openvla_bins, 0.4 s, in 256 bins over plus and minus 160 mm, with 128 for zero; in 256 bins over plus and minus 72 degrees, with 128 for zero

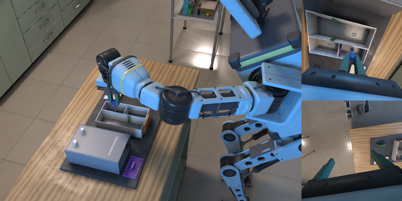R 154 -403 1336, 1 72 70, -20 69 -70, 110. L -146 5 1276, 1 72 69, -96 -18 20, 16. Base. Camera 981, -1 -72 -70

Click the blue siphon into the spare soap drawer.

128 128 128 128 128 128 255 127 135 136 128 128 128 0 128 128 128
